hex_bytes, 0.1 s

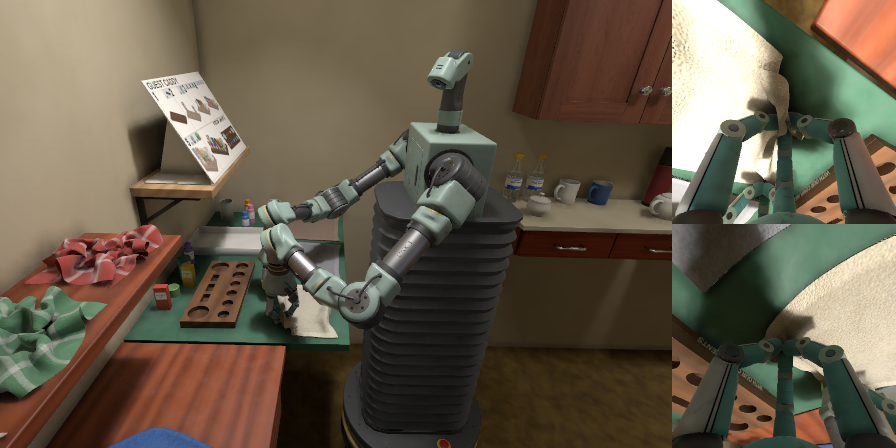R -170 683 971, -1 100 -8, 51 -7 -86, 0, tips 0 -11 145, 6 4 143, -4 4 142. L -134 688 846, -1 100 1, -49 0 -87, 7, tips 0 14 144, 10 -5 143, -9 -4 142. Base. Camera 1511, 2 43 90, 100 -4 0

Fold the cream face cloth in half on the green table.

7FE7FF806800800800ECE800800800800800800800800800800800800800800800F7D800800800800800800800800800800800800
